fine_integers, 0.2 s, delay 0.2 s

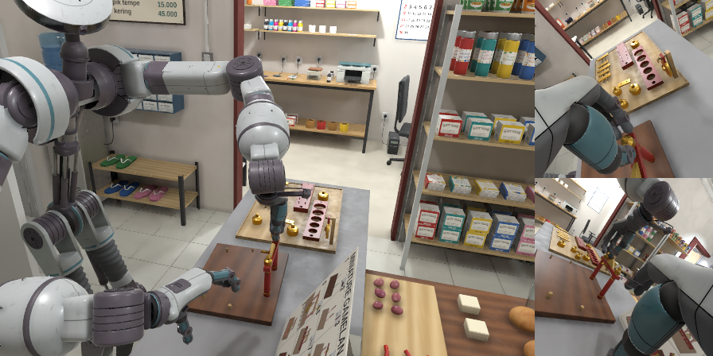R 620 -355 995, 22 43 -87, 37 79 49, 119, tips 21 -14 152, 30 130 154, 6 130 154. L 686 -24 1017, 1 0 -100, 17 -99 0, 19, tips 22 -38 153, 33 -77 154, 9 -78 155. Base. Camera 909 -969 1620, -24 88 -41, 96 28 4
61982,-35492,99484,6465,28574,7365,11900,2132,-1364,15189,2993,12963,15359,576,13030,15450,68623,-2350,101694,-31295,-2690,-114,1901,2169,-3799,15307,3323,-7729,15447,869,-7751,15462,0,0,0

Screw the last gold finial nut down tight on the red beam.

61995,-35497,99395,6470,28581,7371,11900,2124,-1353,15192,2996,12954,15362,572,13023,15453,68656,-2365,101607,-31291,-2658,-77,771,2169,-4299,15307,3325,-7107,15455,869,-7050,15470,5,11,1
